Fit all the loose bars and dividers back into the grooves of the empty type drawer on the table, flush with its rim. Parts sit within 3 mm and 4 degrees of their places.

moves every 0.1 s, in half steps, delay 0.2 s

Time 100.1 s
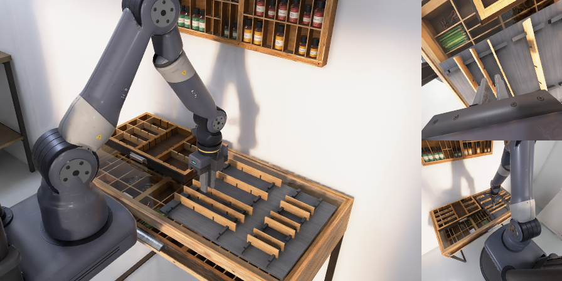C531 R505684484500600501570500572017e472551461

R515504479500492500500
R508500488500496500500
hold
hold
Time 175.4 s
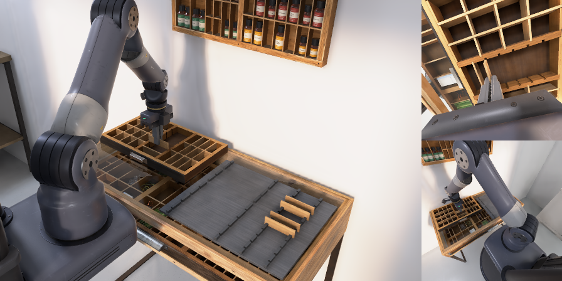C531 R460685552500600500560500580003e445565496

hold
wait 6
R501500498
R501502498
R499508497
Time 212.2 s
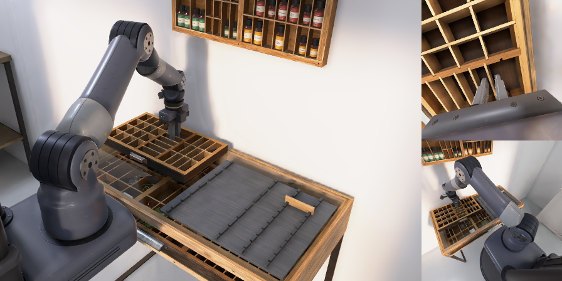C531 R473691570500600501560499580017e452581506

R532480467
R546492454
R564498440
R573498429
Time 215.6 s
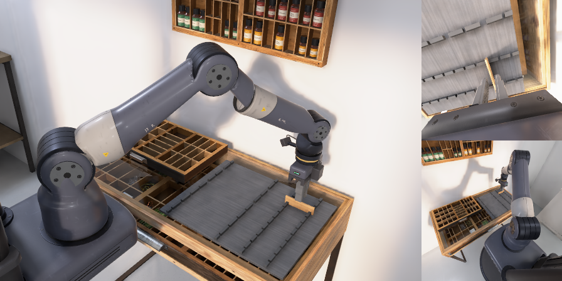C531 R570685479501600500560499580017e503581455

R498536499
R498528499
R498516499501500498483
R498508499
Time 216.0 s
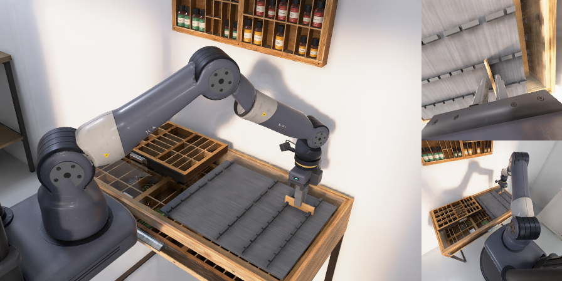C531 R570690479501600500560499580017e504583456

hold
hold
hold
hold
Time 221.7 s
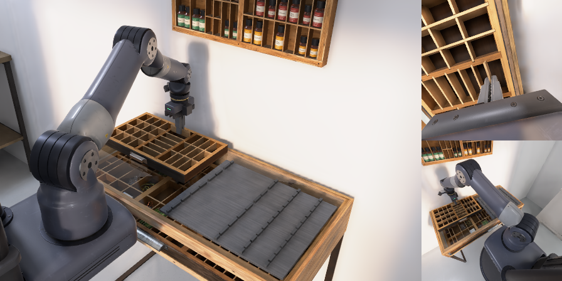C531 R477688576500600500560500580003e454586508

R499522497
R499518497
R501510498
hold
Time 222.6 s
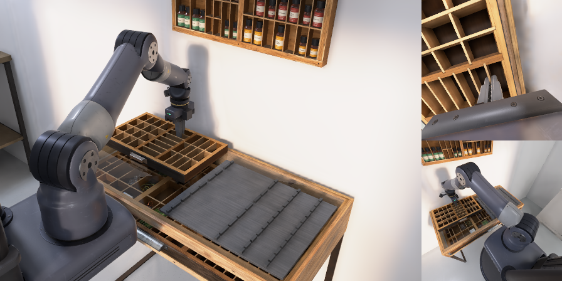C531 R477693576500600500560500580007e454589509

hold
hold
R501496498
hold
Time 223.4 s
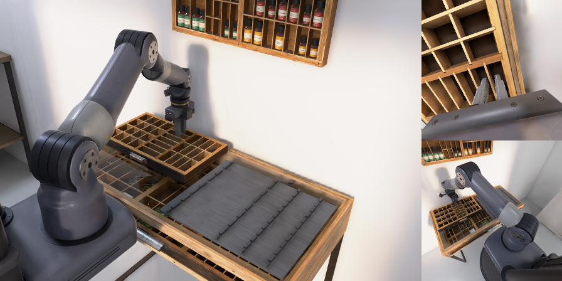C531 R477691576500600500560500580017e454589509

R515476470500500500540
R523468454500500500540
R530460435500500500537
R536454420
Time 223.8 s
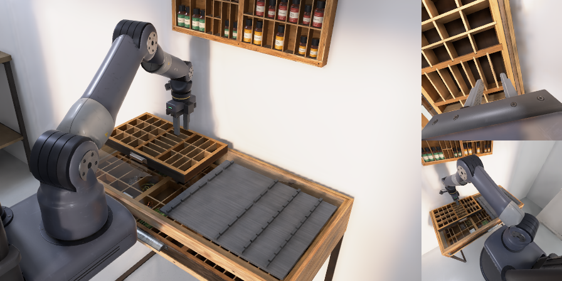C531 R479684572500600501560499580045e454582505

R543454410
R544458408
R541462409
R541466409
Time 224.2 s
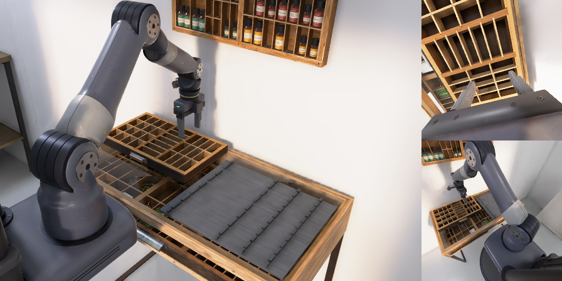C531 R488675554500600501560499580077e457568494

R542472407
R541478409
R539482412
R535488426
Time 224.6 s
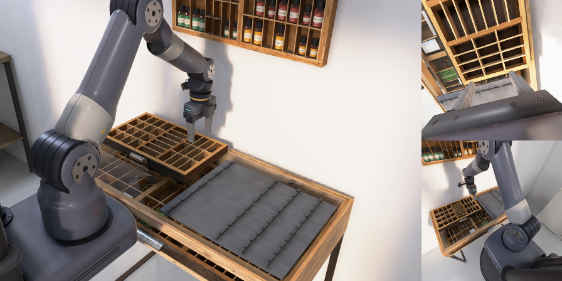C531 R497668534500600501560499580077e460557481

R529492438
R522496451
R515498465
R509498478
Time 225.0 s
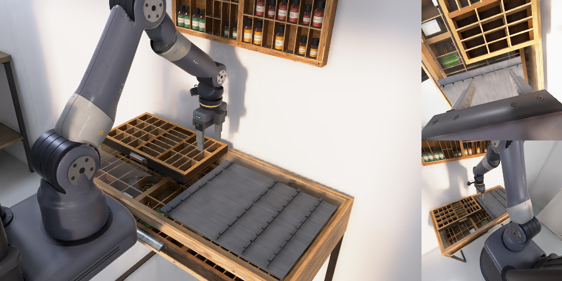C531 R504666519500600501560499580077e463551472

R506498487
hold
hold
hold
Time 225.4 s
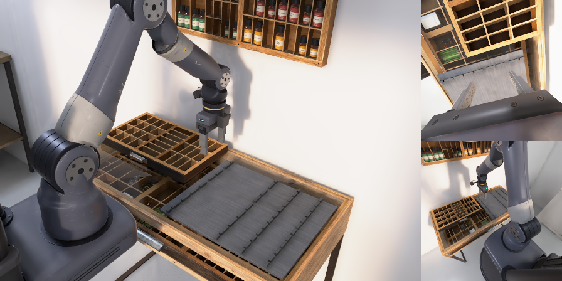C531 R507666514500600501560499580077e464550469

hold
hold
hold
hold
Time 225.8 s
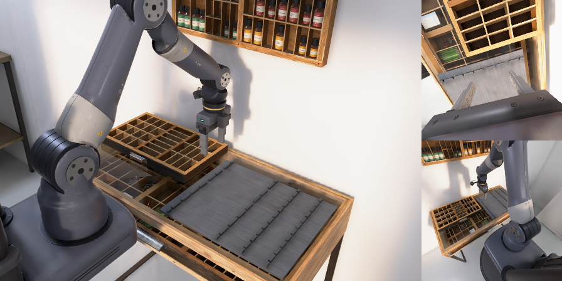C531 R507666515500600501560499580077e464550469

hold
hold
hold
hold
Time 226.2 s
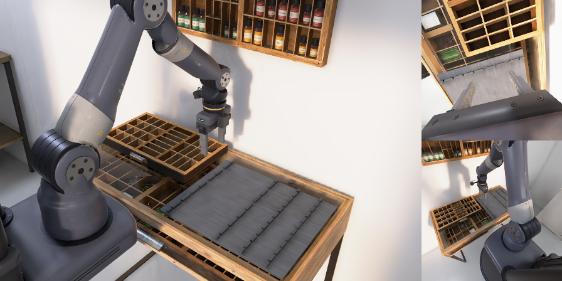C531 R507666515500600501560499580077e464550469

done
